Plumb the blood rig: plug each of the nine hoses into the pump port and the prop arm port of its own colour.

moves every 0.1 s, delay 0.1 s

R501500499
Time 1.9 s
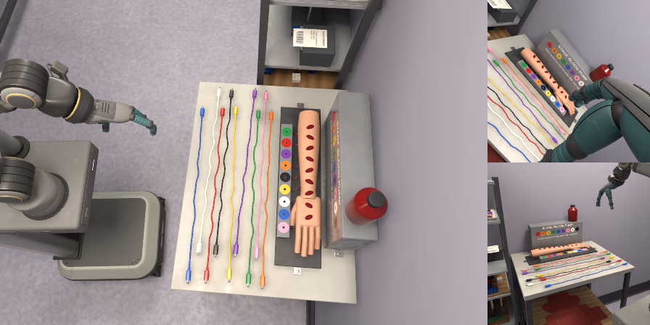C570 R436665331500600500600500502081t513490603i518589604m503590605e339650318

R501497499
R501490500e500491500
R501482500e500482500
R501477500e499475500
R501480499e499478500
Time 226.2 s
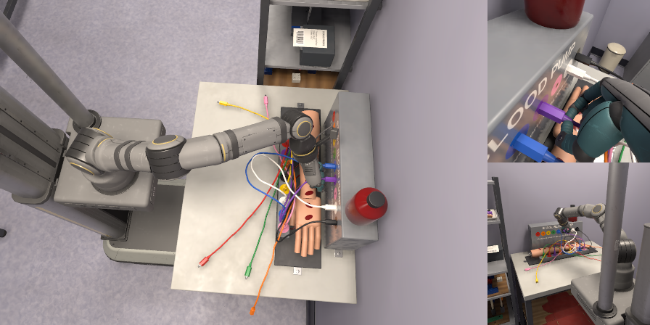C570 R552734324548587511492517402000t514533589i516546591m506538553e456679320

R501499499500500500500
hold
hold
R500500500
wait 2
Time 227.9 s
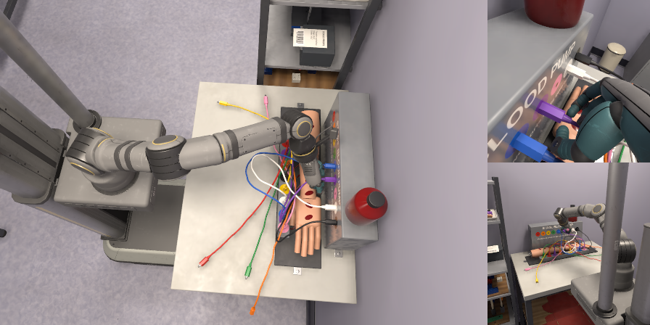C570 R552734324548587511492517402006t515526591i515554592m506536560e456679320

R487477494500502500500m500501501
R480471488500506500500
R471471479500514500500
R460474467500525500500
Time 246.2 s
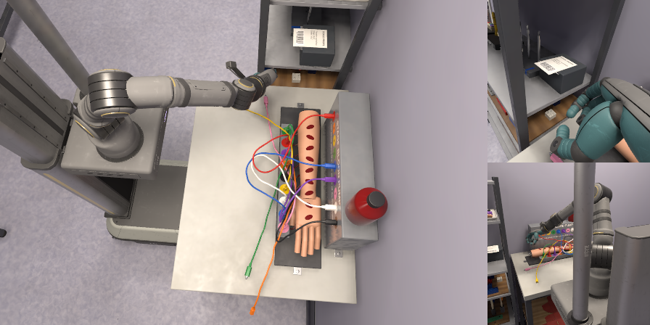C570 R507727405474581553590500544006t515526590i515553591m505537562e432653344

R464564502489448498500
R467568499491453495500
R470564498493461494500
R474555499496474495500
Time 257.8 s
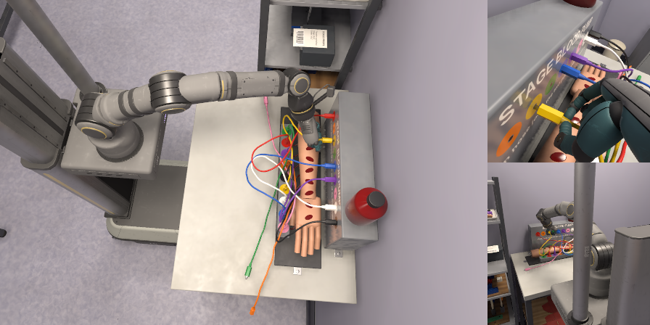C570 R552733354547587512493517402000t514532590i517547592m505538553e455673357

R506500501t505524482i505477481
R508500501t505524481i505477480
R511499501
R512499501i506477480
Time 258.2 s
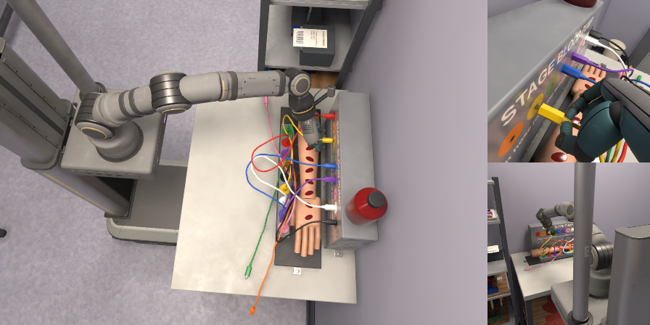C570 R553733354547587512493517402000t513533590i515547592m505538553e456674358

R514499502
R514499502
hold
R508498501
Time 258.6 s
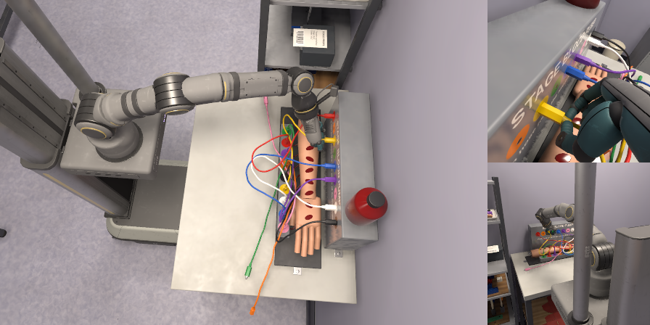C570 R555733354547588511492517402000t513534590i515547591m505538553e457677359

R506498500
R504499499
R501499499
R500499498
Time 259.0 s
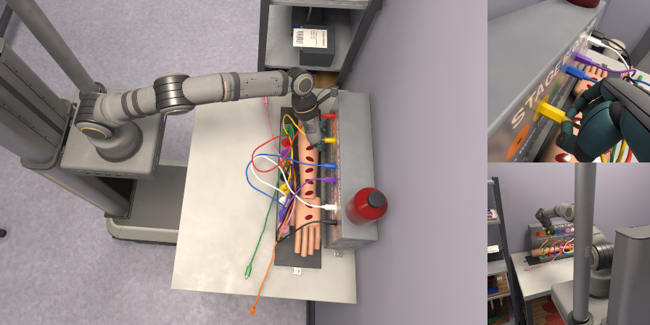C570 R555733354547587511492517402000t513533590i515547592m505538553e457676359

hold
hold
hold
R500500499
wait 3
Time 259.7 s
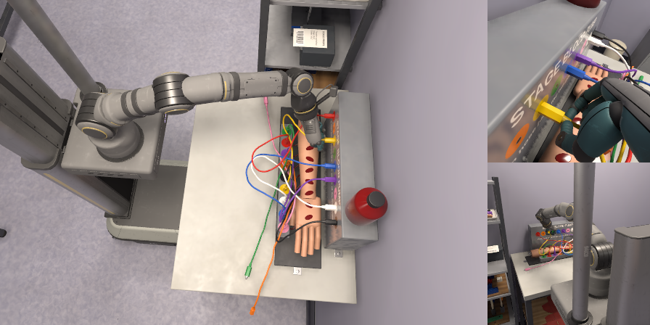C570 R554733354547587512493517402000t514533590i516546592m505538553e456675358

Rt506523482
Rt505519486i505481485m500500501
Rt502507495i502492494m500499505
Rt501496500i500504499m500499508
Rt501493501i499506500
Rt500493501i498507500m500500505
hold
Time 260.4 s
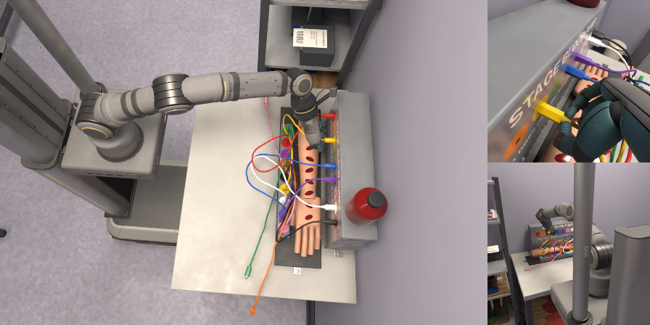C570 R554733354548587512493517402000t515530590i516549591m505537560e456675358

Rt500498500i500501500
R500499500t500501500
R496491498t500501500
R491482496
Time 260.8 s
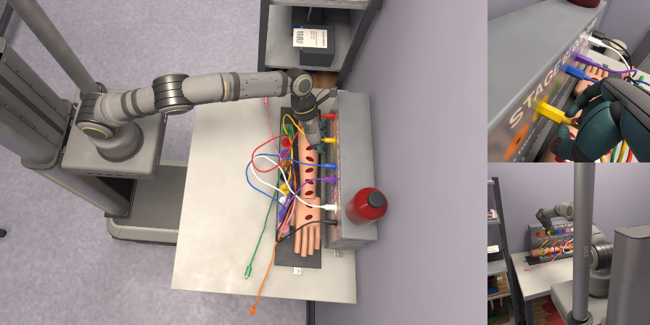C570 R554733354548587512493517402006t515526590i515553591m505537562e456675358

R485473490500503500500
R481470484500506500500
R475471470500515500500
R468473456500523500500
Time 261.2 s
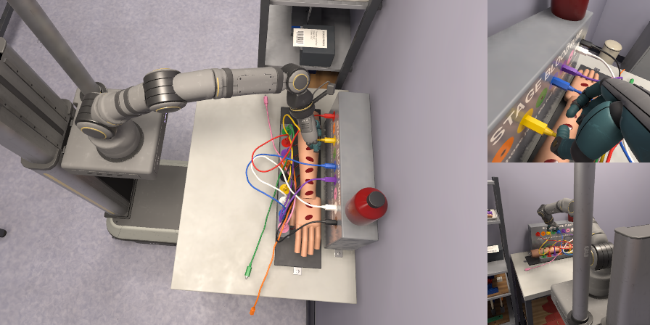C570 R550725351548587510489517402006t515526590i515553591m505537562e453669356

R461479444500532500500
R457485438500536500500
R456495436500539500500
R456503435500540501500
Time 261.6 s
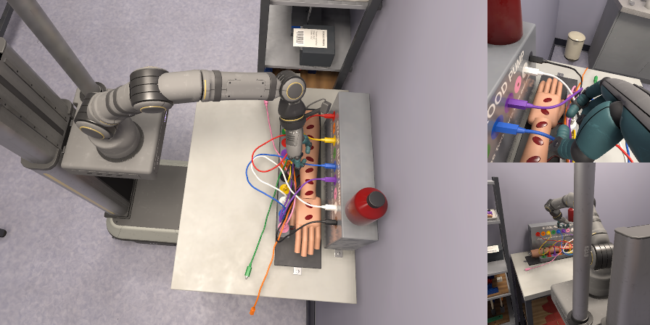C570 R537718333549587493457518412006t515526590i515553591m505537562e447663353

R457513436500540501500
R457521437500540501500
R458528439500539500500
R459532441500538500500
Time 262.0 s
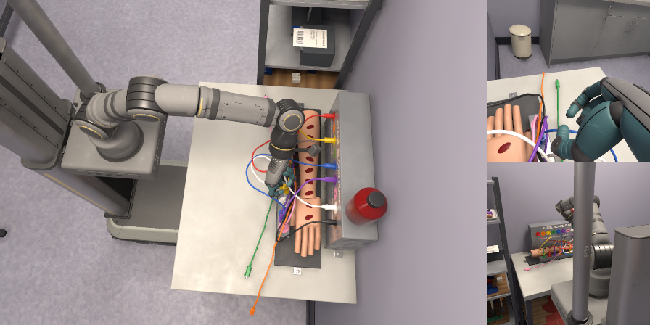C570 R523723311541587473422518440006t515526590i515553591m505537562e446663348

R461537443500536500500
R463542445500533501500
R467550449500528501500
R470557455500523500500
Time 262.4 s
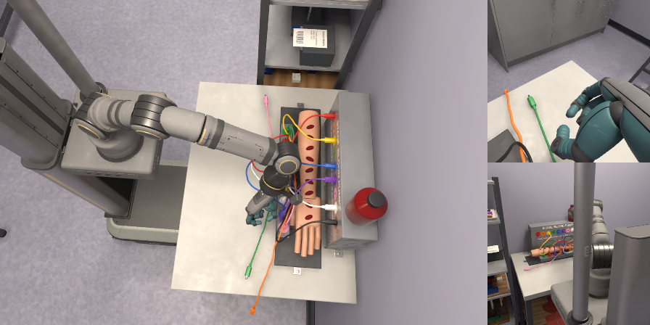C570 R509735292527587459405518476006t515526590i515553591m505537562e448669340

R474559460500519500500
R478558466500515500500
R486550471500510500500
R494543476500506500500
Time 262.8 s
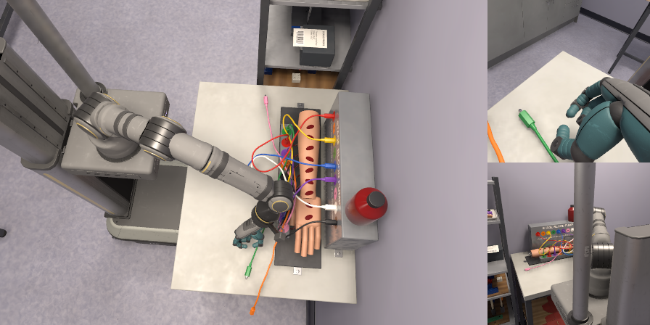C570 R500755279517587454402517497006t515526590i515553591m505537562e451680332

R500528485
R501515492
hold
hold
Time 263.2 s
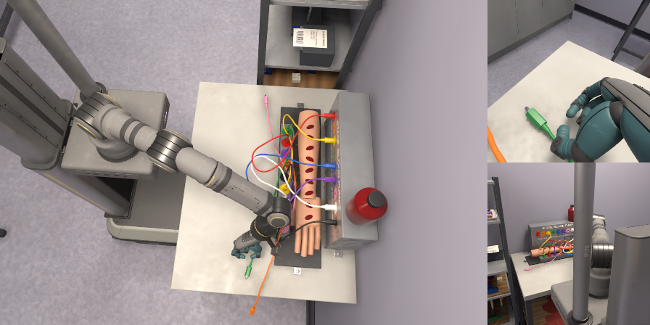C570 R500764274515587453402517501006t515526590i515553591m505537562e453690328

hold
R503507495500498500500
R504514490499497500500
R505518488499497500500
R504516489499497500500
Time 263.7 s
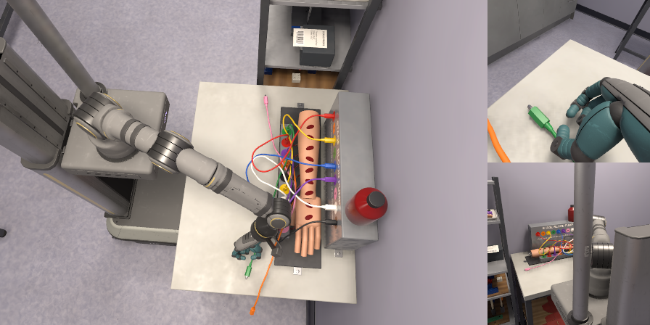C570 R500766272516587454402517499006t515526590i515553591m505537562e454692328

R503513492
R502511493
hold
R501503498
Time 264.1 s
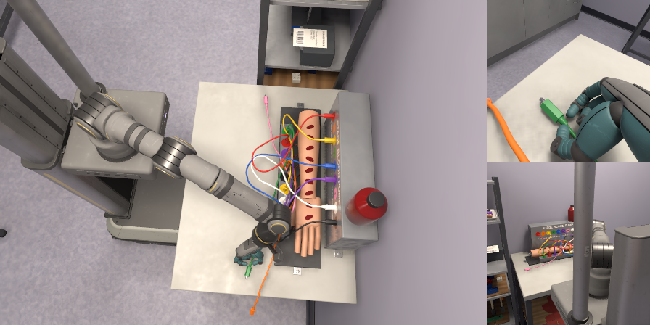C570 R501771269517587453402517497006t515526590i515553591m505537562e455698327

Ri499500501
hold
Ri499501502
R501502500
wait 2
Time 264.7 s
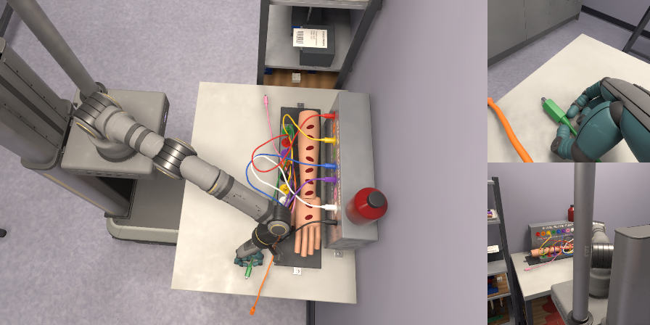C570 R501771269517587453402517497005t515527590i515552591m505537562e455699327

Rt500504500i500496501
hold
Rt500504500i500496501
Rt500503500i500496501
Rt500498500i500499500
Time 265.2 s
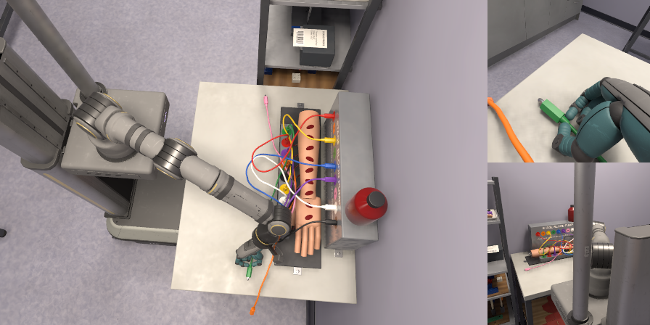C570 R501771268517587453402517497000t515530590i515548591m505537562e455700327

Rt501503498i501497498m500500499
Rt501508496i502493496m500500497
Rt501511494i502490495
R500498501m500500497
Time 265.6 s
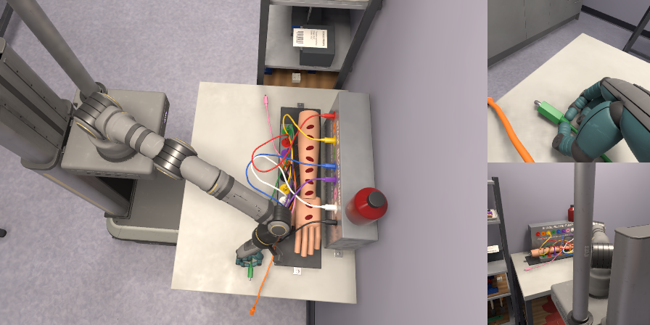C570 R501772268517587453402517497000t515530590i516546591m505537561e455700327

R499494504t501510495m500500497
R498489506
R498486508t501507497i501494497m500500497
R497487507t501505498i501496498
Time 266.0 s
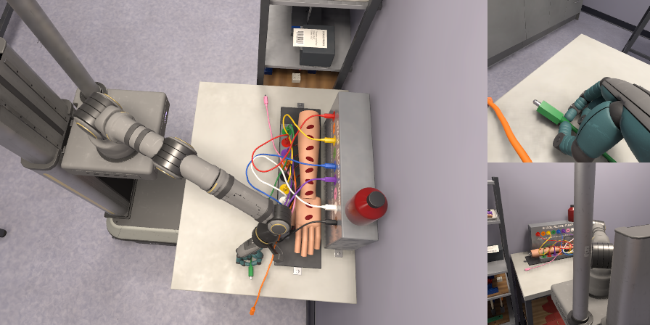C570 R501770269517587453402517497000t515531590i516545591m505537557e455697327

Rm500500498
R499496502m500500498
Rm500500498
hold
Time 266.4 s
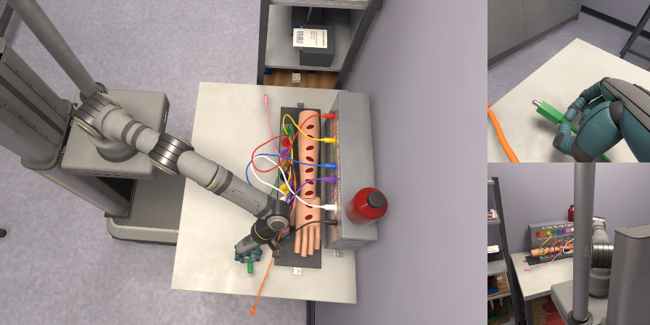C570 R501767271517587453402517497000t515531590i516545591m506537555e454693328

hold
R501504497m500501499
R502508495500501500500
R503511492
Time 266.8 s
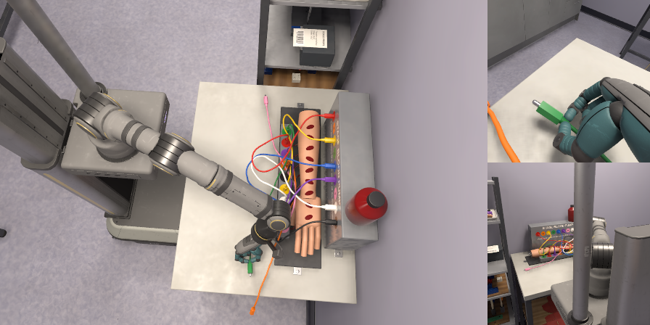C570 R501768271517587453402517497000t515531590i516545591m506537553e454693328

R503511492501501500500
R502508494
hold
hold
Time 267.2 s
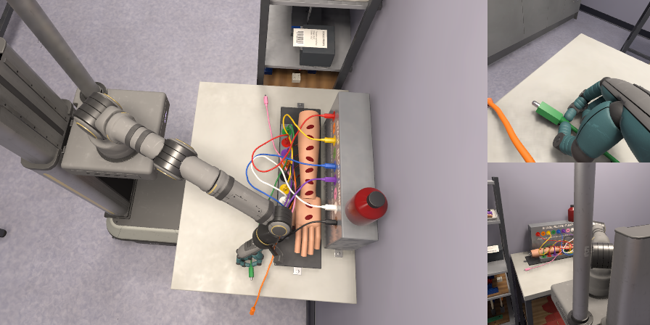C570 R502771268516587454402517498000t515531590i516546591m506538553e455700327

hold
hold
Rt500503499i500498499m500499502
Rt500499500i499503500m500500505
Rt500496500i499506500m500498507
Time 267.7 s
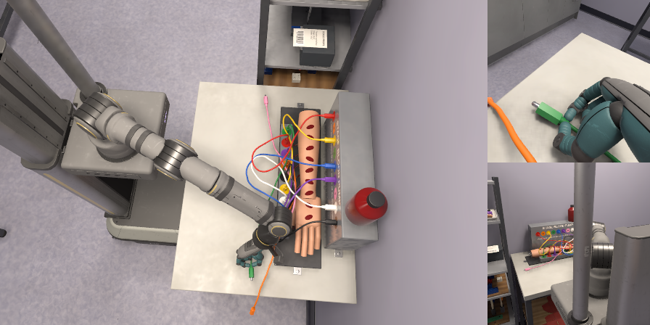C570 R502771268516587454402517498000t515531590i516546591m506538553e455700327

Ri499506500m500499507
Rt500496500m500499504
Rt500498500
Ri500502500m500501501
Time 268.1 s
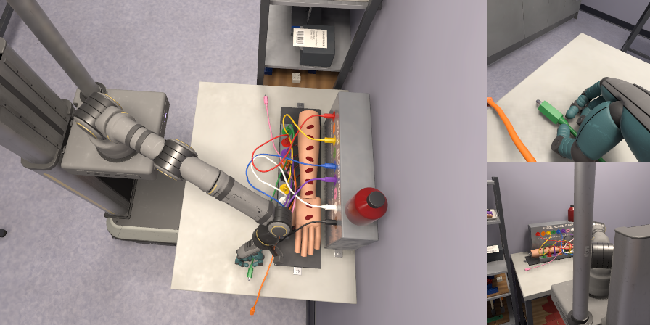C570 R502771268516587454402517498004t515527590i515551591m506536561e455700327

R499498501m500501501
R498491505
R496481510
R494471515500500497500t500501500i500499500e493455507
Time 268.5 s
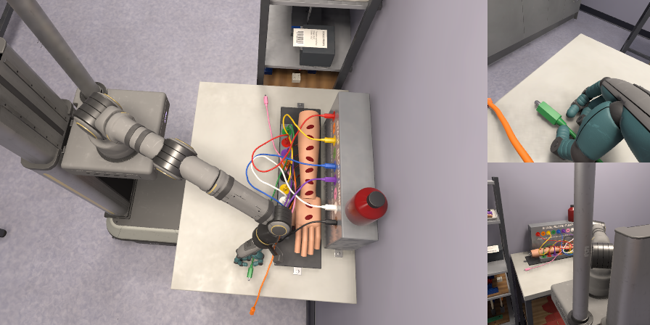C570 R501770269516587454402517498006t515526590i515553591m506537562e455699327

R492469517499500495500
R494482510499500494500
R497499502500500495500
R500508496
